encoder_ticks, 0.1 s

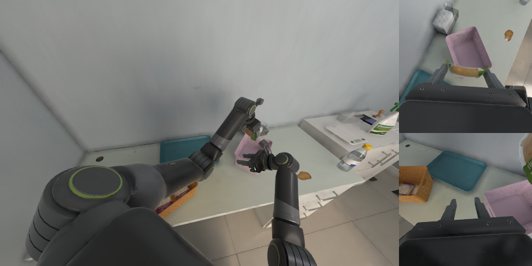R joints 37 -15 73 35 -80 -61, 609 104 215, 20 76 -61, 97 -22 4, 44. L joints 52 3 77 10 -94 -11, 728 128 317, 52 -15 -84, -40 -91 -9, 86. Torso joints 788. Camera 128 48 759, 63 42 -65, 55 -83 0
2466,1880,2873,2444,1135,1357,44,2639,2082,2920,2159,981,1927,86,788

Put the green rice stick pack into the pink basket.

2466,1880,2874,2444,1135,1357,44,2715,2055,2835,2123,1001,2031,86,788
